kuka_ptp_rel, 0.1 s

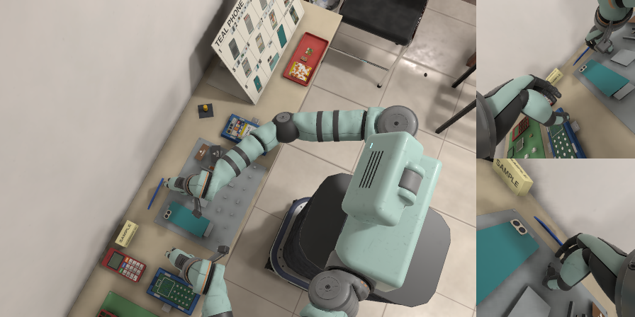R joints 83 4 -59 61 55 -92 95, 598 127 2, 4 1 -100, 100 6 4, 14, tips 14 21 90, 14 58 92, 5 36 63. L joints 67 99 -52 131 89 -72 80, 469 310 119, 0 -1 -100, -100 0 0, 30, tips 12 -18 104, 20 -61 105, 5 -61 105. Torso joints 196. Base. Camera 307 298 1257, 13 -26 -96, -91 -42 0

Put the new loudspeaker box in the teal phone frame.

R: PTP_REL {A1 -0.18, A2 0.24, A3 -0.01, A4 0.25, A5 -0.05, A6 0.04, A7 -0.05}
R: GRIP(14.4)
L: GRIP(30.6)
